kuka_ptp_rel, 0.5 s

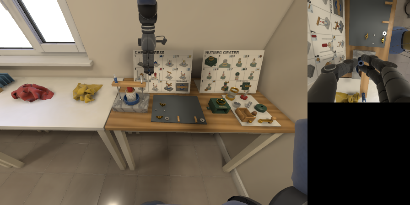R joints 134 21 -118 103 -71 37 -2, 724 -51 1062, 1 0 -100, -99 16 -1, 4, tips 0 -13 177, 15 15 178, -15 12 178. Torso joints 528. Base. Head -6 42. Camera 140 -13 1349, 73 -8 -68, -11 -99 0

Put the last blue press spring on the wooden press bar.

PTP_REL {A1 2.27, A2 -3.50, A3 2.43, A4 -0.52, A5 0.15, A6 3.39, A7 3.80}
GRIP(0.0)
SET_torso({t1 1.4})
